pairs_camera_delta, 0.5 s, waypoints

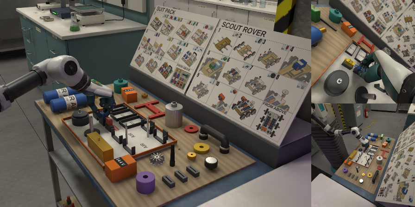R -181 34 1126, 5 89 45, 82 -30 48, 6, tips 14 36 123, 24 57 125, 6 57 125, -11 43 56, -22 42 51. Base. Camera 535, 0 -91 -42

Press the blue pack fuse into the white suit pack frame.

position x=+0 y=-4 z=-2 rotation rx=-0.5 ry=-0.2 rz=+0.3 grip=-6 thumb thumb_x=+1 thumb_y=+25 thumb_z=-11 index index_x=-2 index_y=-12 index_z=-5 middle middle_x=-1 middle_y=-15 middle_z=-8 ring ring_x=+0 ring_y=+0 ring_z=+0 little little_x=+1 little_y=-1 little_z=+1 | base forward=+0 left=+0 turn_left=+0.0
